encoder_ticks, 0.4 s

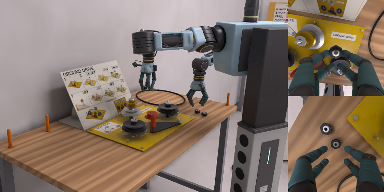R joints 76 1 -109 97 73 -73 28, 312 75 56, 0 0 -100, 30 95 0, 39, tips 19 -28 131, 19 28 131, -19 28 131, -19 -28 131. L joints 51 89 -63 124 -97 81 -16, 365 361 165, 0 0 -100, 62 -78 0, 27, tips 19 21 131, 19 -22 132, -19 -10 129, -19 10 128. Torso joints 780. Base. Camera -1040 1040 608, 86 -40 -30, -42 -91 2
2916,2064,807,3150,2881,1220,2364,39,19,-28,131,19,28,131,-19,28,131,-19,-28,131,2631,3060,1333,3458,942,2965,1866,27,19,21,131,19,-22,132,-19,-10,129,-19,10,128,780,0,0,2048

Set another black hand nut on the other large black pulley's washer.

2875,2064,790,3123,2844,1238,2463,39,19,-28,131,19,28,131,-19,28,131,-19,-28,131,2631,3060,1333,3458,942,2965,1866,12,19,16,130,19,-12,130,-19,-12,130,-19,12,130,780,0,0,2048
